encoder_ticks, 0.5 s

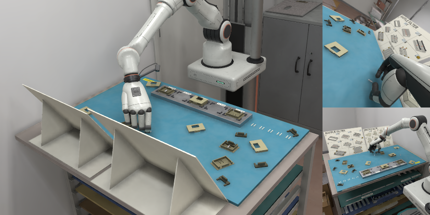R joints -2 41 78 29 52 -92, 764 141 30, 1 0 -100, 59 81 0, 7, tips 25 46 155, 25 87 156, 9 62 105, -14 57 94, -30 55 85. Torso joints 427. Base. Camera 1700 1137 904, -63 -60 -50, -66 75 -7
2027,2511,2932,2373,2641,1000,7,25,46,155,25,87,156,9,62,105,-14,57,94,-30,55,85,427,0,0,2048

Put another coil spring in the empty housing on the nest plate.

2023,2516,2955,2398,2628,962,0,25,51,155,25,82,156,9,62,105,-14,57,94,-30,55,85,428,0,0,2048
